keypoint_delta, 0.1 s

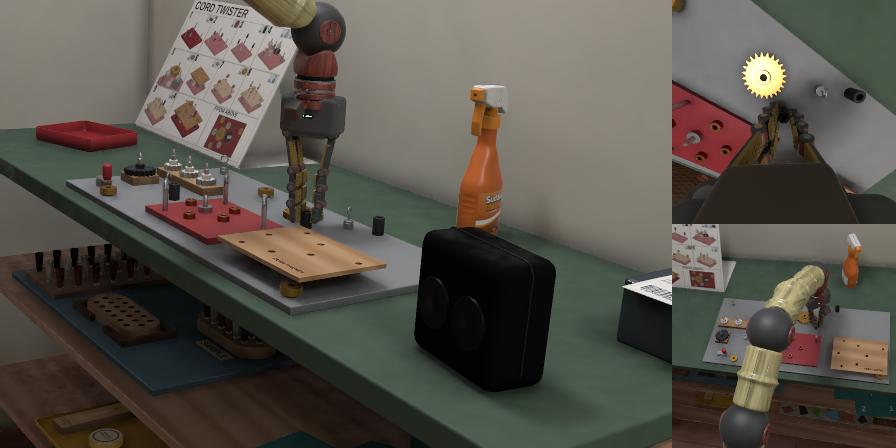R -18 391 1520, 0 100 -1, 95 0 -31, 16. Base. Camera 435, 2 26 97, 100 -7 0

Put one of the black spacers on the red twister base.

R501494500507500498492500503 B500500500
